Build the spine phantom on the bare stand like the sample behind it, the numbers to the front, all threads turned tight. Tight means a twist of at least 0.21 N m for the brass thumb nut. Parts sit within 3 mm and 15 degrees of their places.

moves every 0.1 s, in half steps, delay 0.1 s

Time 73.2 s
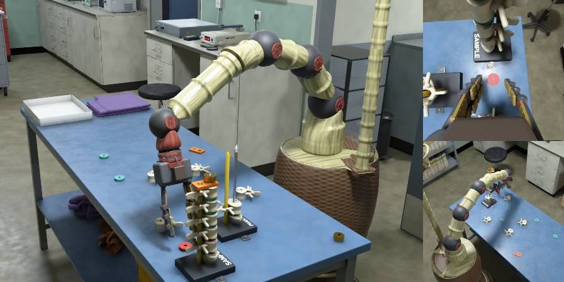C521 R482676544518594469414500450056e540569634

R509536487
R507520494
hold
hold
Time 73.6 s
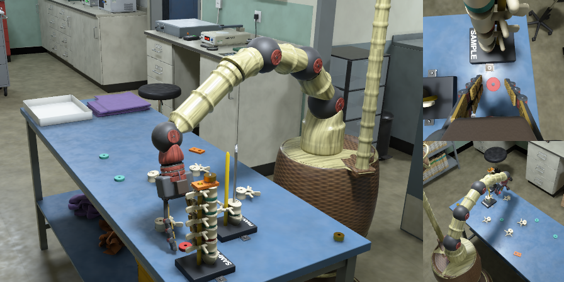C521 R483682541518594470414500450056e539574631

hold
hold
R501496504500500500467
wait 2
R502496501
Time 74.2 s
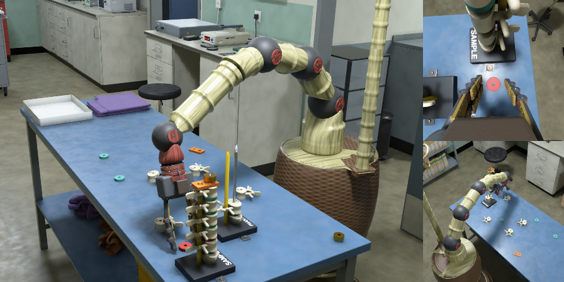C521 R484682542518594470414500450054e539574632

hold
hold
hold
hold
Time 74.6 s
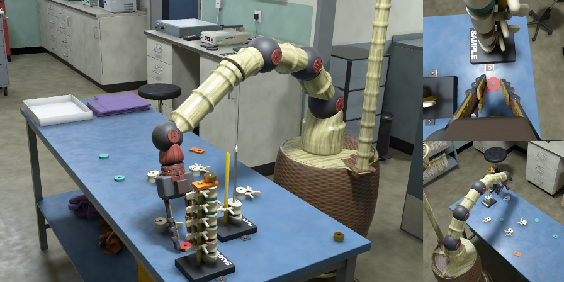C521 R484682542518594470414500450035e539574631

hold
hold
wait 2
R499470506
R498440511
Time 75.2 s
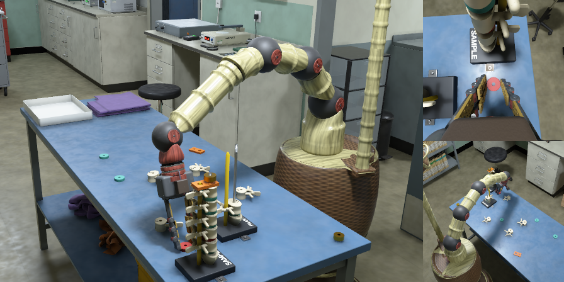C521 R484682542518594470414500450035e539574631

R497398513498502500500
R500378516500508500500
R499360515500532500500
R504354516502554500500
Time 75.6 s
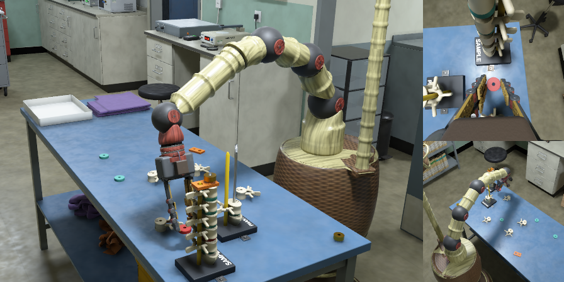C521 R483666544517593468412500452035e542565636

R506348515500570500500
R508346515500574500500
R511352518502578500500
R517362520502578500500
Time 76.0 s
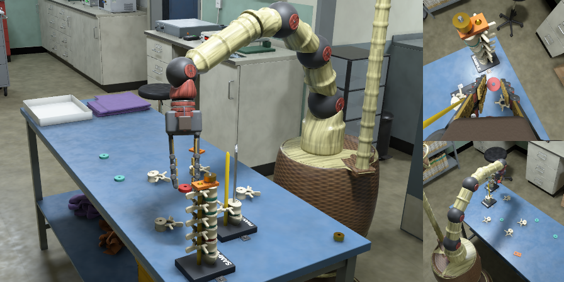C521 R484637546502593464400500493035e554548645

R541380531502572500500
R564396544500564500500
R584428556500566500500
R593458560502572500500
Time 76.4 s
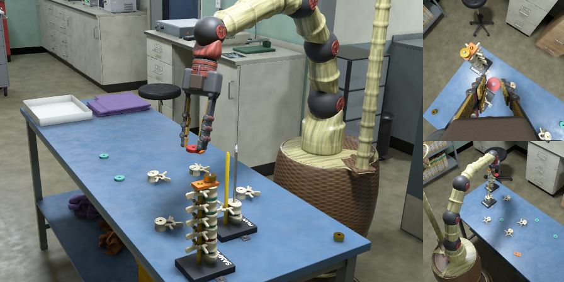C521 R491613552485593467409500542035e569534655

R599488560502574500500
R599502558502568500500
R584508549502550500500
R560504537501528498500
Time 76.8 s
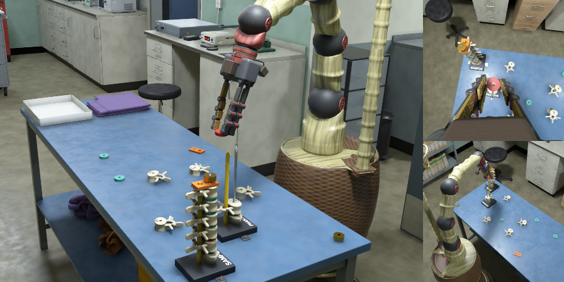C521 R510608563471593478439500579035e586526667

R532504521501512498500
hold
hold
hold
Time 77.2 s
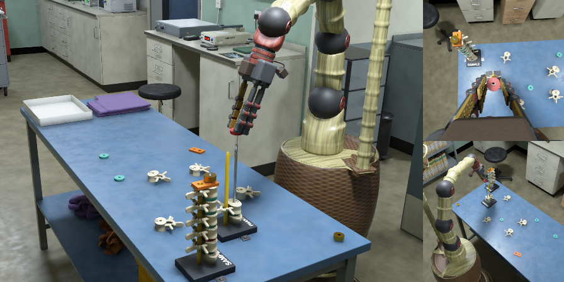C521 R517609568469593482450500587035e590525671

hold
hold
hold
R503496503
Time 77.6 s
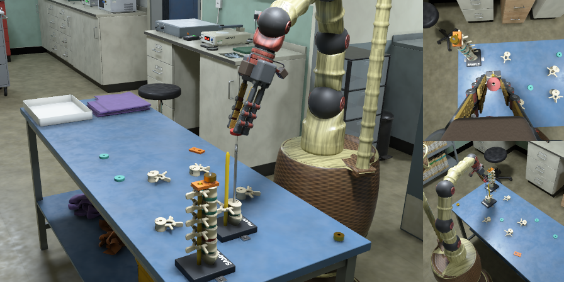C521 R518609568469593482450500586035e590525671

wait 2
R503512503
R501526504
R501532504
R500522502
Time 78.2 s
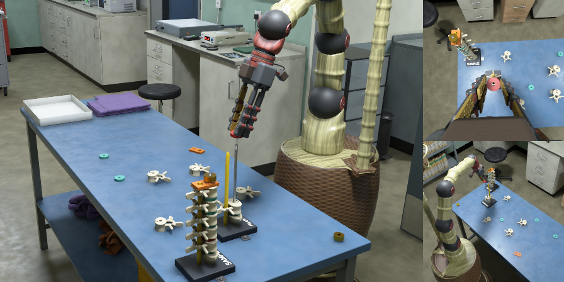C521 R518612568469593482450500586035e590525670

R503516503
R503512503
R500510502
R500508502
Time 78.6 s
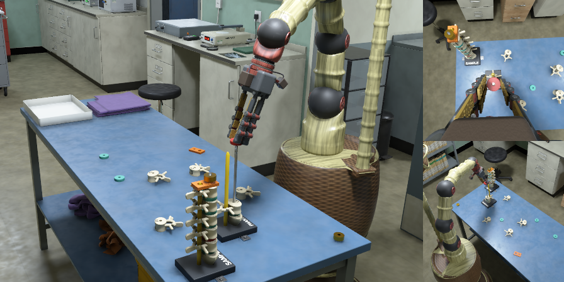C521 R518617568469593482450500586035e590525670

hold
hold
hold
hold
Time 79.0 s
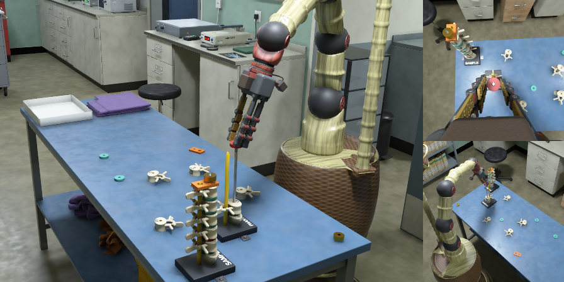C521 R518618568469593482450500586035e589526669

hold
R503522503
R503550503499500502500
R503574503497500505500
R503580503497500505500
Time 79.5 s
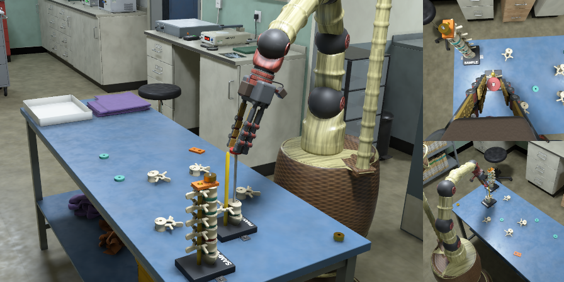C521 R518625568468593481450500586035e589526668

R503582503497500505500
R503582505497500505500
R503582503
R503580503
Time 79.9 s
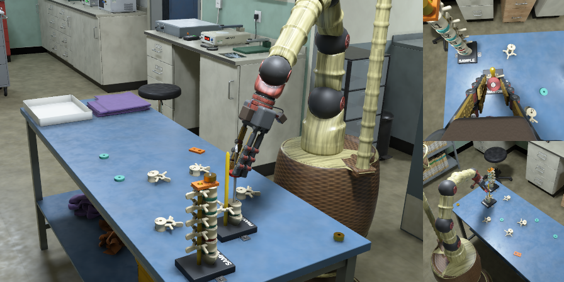C521 R518642568465592480450500587035e588529665

R501578504
R501570504498500500500
R501550504
R503530503
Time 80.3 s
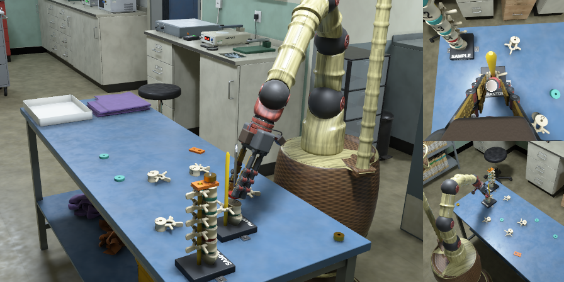C521 R518658568465591480450500587035e584534659

R503512503
hold
hold
hold
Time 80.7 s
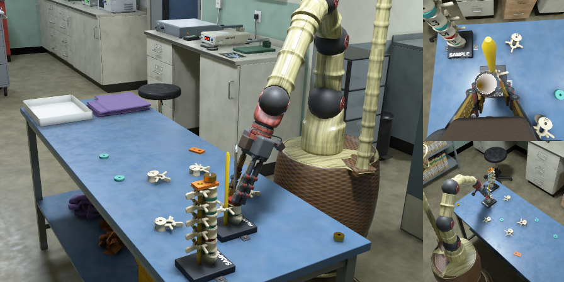C521 R518661568465591479450500587035e584535658

R501498504500500500513
hold
hold
hold
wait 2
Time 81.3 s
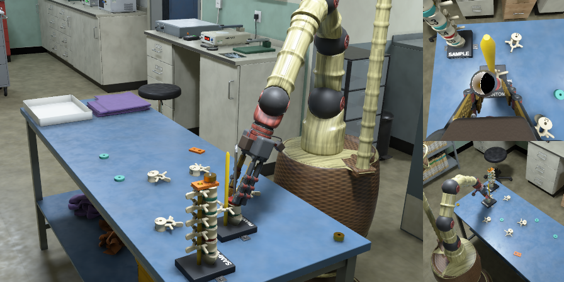C521 R518661569465591479450500587045e583535657

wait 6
R500496502
hold
hold
R500496502
hold
hold
R522486513500500500522
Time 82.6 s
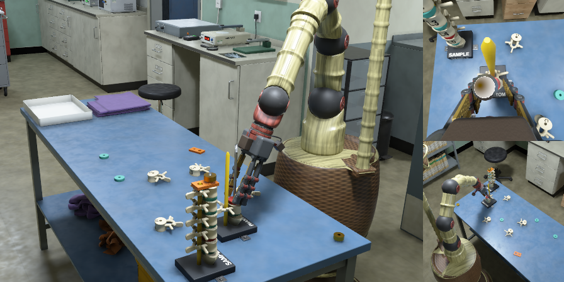C521 R518661568465591479450500587048e583535657

R542474529
R562456553
R561450572500496500500
R519464578500482500500
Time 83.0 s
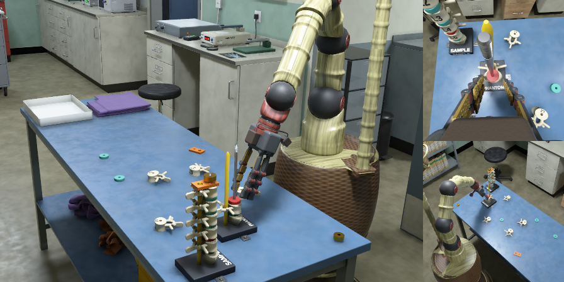C521 R525657573465591479450500586048e588532664

R469484574501468498500
R438498567501460498500
R438502556501458498500
R448500550502456500500
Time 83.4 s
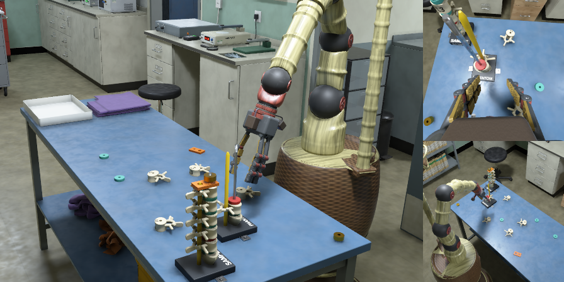C521 R522652588469591473435501576070e591527676

R453496544502456500500
R454496546500454500500
R448498548500450500500
R443500551500446502500
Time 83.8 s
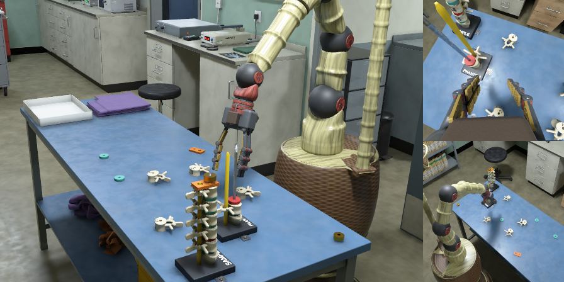C521 R511653597479592466415501553070e587527679

R434498557500440502500
R426500568500432500500
R419498573500426500500
R418500576500424502500
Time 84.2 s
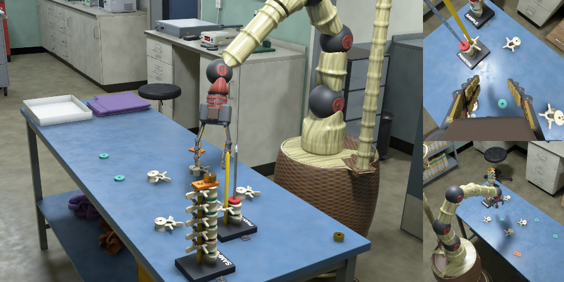C521 R498653608495592460401501515070e576530680

R420500575500424502500
R420500575500426502500
R418500576502426501500
R418500576503426503500
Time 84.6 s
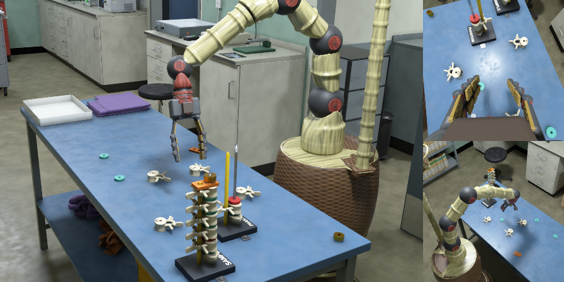C521 R481654623515592463407501463070e557538680

R418500576501426504500
R418502578500426502500
R413502581500428502500
R407506583502436501500
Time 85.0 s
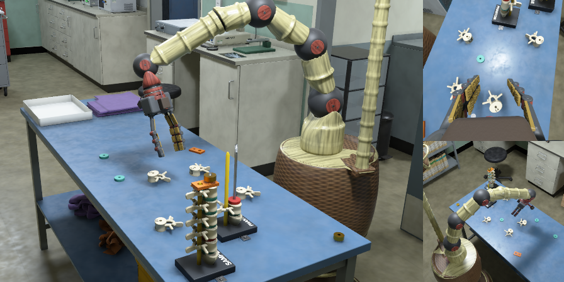C521 R464654638530592475437500423070e537549680

R421532571500456502500
R444566551500478502500
R475582525
R495574505503498503500
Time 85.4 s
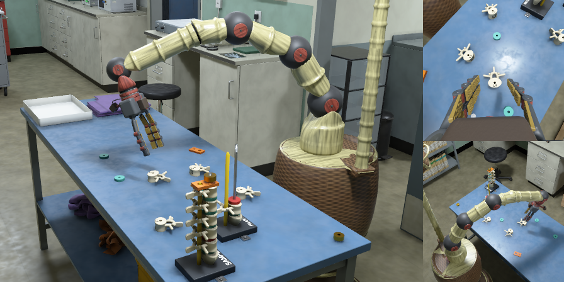C521 R448661652537592486465500406070e521563681

R506562492
R512554489
R512550489
R510544491
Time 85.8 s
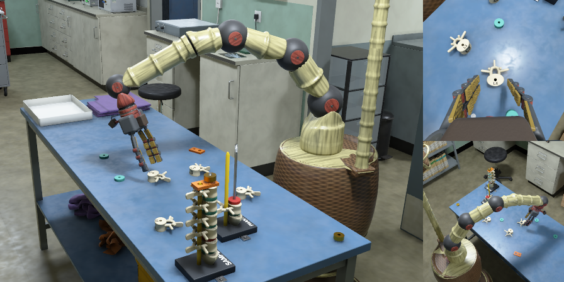C521 R448675652536592487466500406070e518569680

R507526494
hold
hold
hold
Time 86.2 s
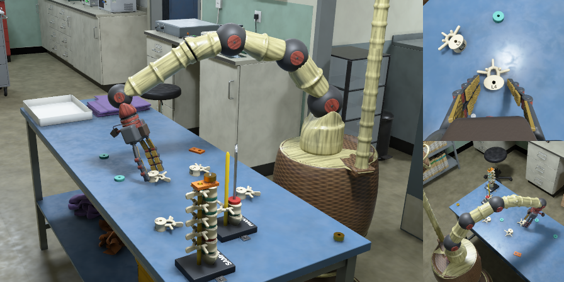C521 R449681650536592487466500406070e517571679

hold
R500496502500500500467
hold
R502496501
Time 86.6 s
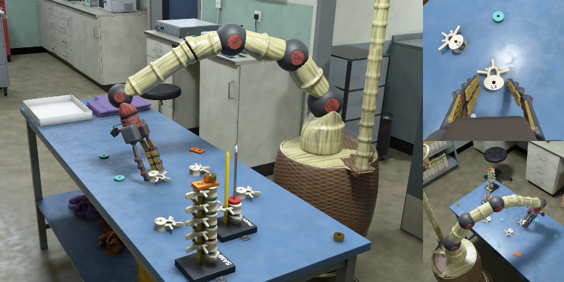C521 R449681650536592487466500406070e517571679

hold
hold
hold
hold
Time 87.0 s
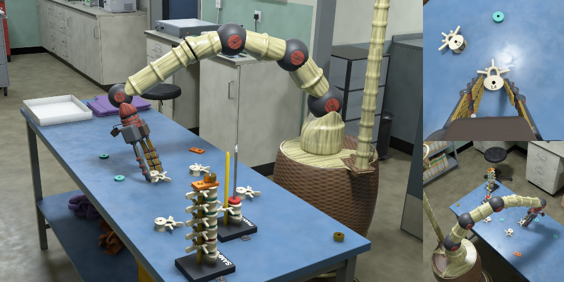C521 R449681650536592487466500406049e517571679

hold
hold
hold
hold
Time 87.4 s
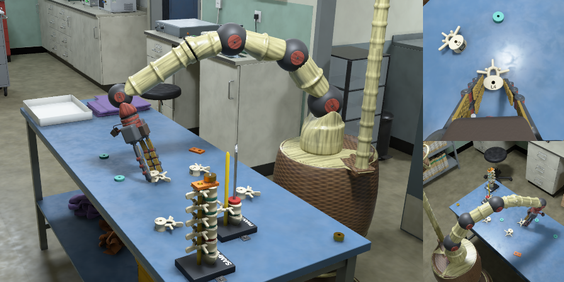C521 R449681650536592487466500406048e517571679

hold
R502472500
R505442497
R517408484498504500500
R532394470500510500500
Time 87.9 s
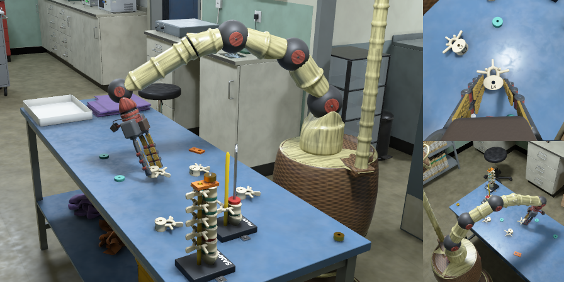C521 R449675649536592487466500406048e519568679

R547396449500532500500
R556408435500556500500
R561424429500572498500
R558432432500576498500
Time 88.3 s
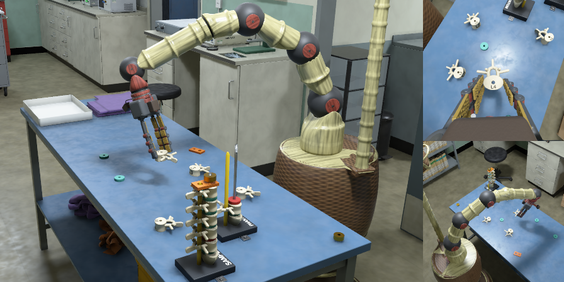C521 R459656639530593478442500419048e531554679

R556438435500576498500
R554438435500576500500
R557436437500578500500
R557436437498578500500
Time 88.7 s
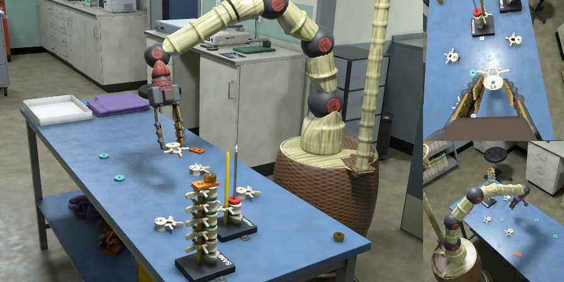C521 R470644625515593466409500459048e549540680

R555436437498576500500
R553436438500576498500
R553436438500576498500
R553436440500576500500
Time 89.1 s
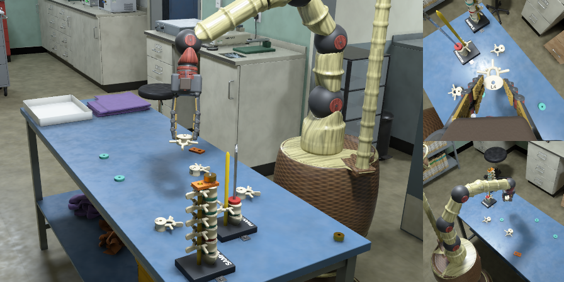C521 R481631612495593463401500512048e570530681

R554438442500574500500
R550438444500572500500
R550442444498570499500
R552444442498570499500
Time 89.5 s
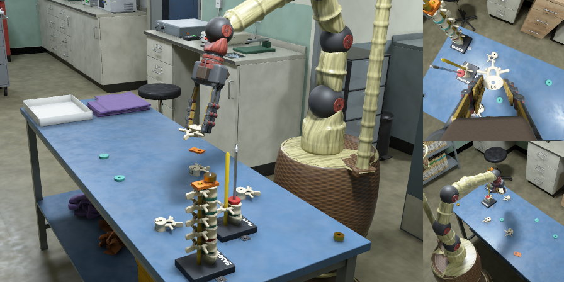C521 R491620600477593470419499559048e585525682

R561444431498560499500
R576446415500546500500
R584458405500528500500
R586474405
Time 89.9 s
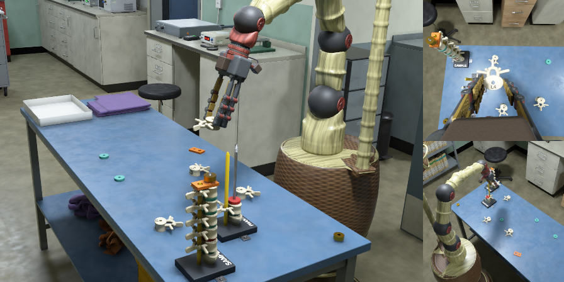C521 R505609584467592480446499584048e591523680

R573490420
R554496443
R532500470
R512498491498500499500
